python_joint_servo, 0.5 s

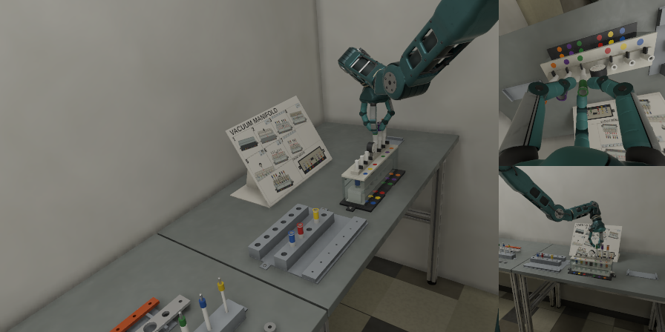R joints 7 40 60 -41 -105 -89, 565 -132 208, -1 -1 -100, 30 96 -1, 22, tips 0 -19 153, 16 10 152, -17 10 152. Torso joints 828. Base. Camera -405 653 674, 86 -29 -41, -38 -91 -15
arm.servo_j([0.122, 0.703, 1.052, -0.724, -1.828, -1.560])
arm.gripper.move(0.022)
arm.move_thumb(0.000, -0.019, 0.153)
arm.move_index(0.016, 0.010, 0.152)
arm.move_middle(-0.017, 0.010, 0.152)
torso.move(0.828)
base.move(0.000, 0.000, 0.000)

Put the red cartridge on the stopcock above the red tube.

arm.servo_j([0.115, 0.698, 1.170, -0.746, -1.905, -1.646])
arm.gripper.move(0.026)
arm.move_thumb(0.000, -0.022, 0.153)
arm.move_index(0.019, 0.011, 0.153)
arm.move_middle(-0.019, 0.011, 0.153)
